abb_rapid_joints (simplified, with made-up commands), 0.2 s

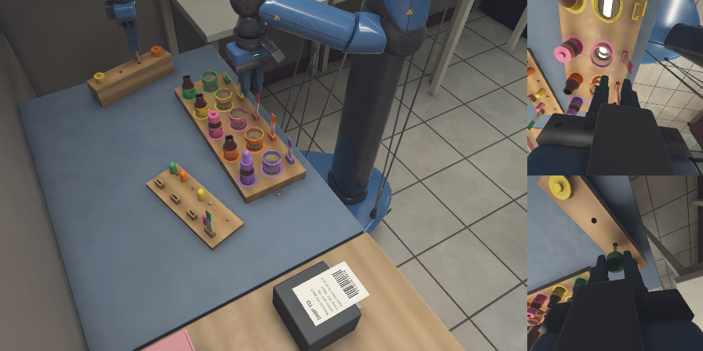R joints -3 17 86 0 -102 9, 539 -191 129, 1 0 -100, -10 -99 0, 27. L joints -23 -16 125 0 -109 -58, 310 120 144, 0 0 -100, -99 -16 0, 22. Torso joints 833. Base. Camera 555 880 792, -22 -60 -77, -94 34 0
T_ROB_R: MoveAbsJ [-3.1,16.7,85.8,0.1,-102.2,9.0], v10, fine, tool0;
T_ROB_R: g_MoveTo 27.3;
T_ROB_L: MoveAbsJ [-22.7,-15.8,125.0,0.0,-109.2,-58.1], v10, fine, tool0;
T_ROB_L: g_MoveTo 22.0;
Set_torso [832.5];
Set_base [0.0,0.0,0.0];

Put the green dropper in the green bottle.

T_ROB_R: MoveAbsJ [-4.6,16.2,91.2,0.2,-107.4,7.9], v200, fine, tool0;
T_ROB_R: g_MoveTo 13.7;
T_ROB_L: g_MoveTo 22.3;
Set_base [0.1,-0.1,0.0];
